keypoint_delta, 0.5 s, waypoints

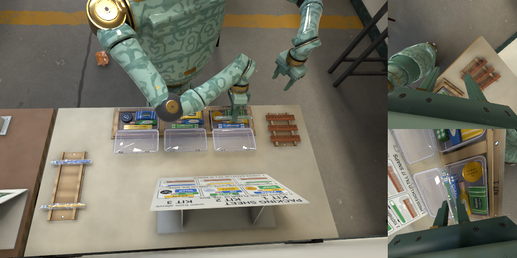R 207 804 464, 3 91 -41, -5 41 91, 19. L 403 751 603, 0 100 -1, 54 0 -84, 60. Base. Camera 883, 5 89 45, 100 -6 0

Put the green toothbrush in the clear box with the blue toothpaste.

R501525491499505511499496493 L500500500 B500500500
